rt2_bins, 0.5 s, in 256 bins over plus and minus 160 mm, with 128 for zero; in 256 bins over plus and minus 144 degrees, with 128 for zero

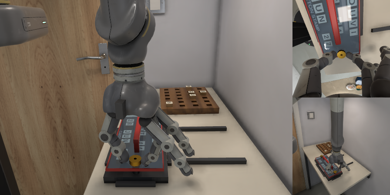R 375 -187 63, 0 0 -100, 92 -40 0, 27, tips 0 -26 175, 30 116 163, 0 24 178, -30 115 164. Camera 347 -590 354, 13 92 -36, 99 -16 -4

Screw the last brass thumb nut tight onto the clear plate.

0 128 129 128 128 128 176 240 128 133 127 128 134 124 128 123 126 128 134 123
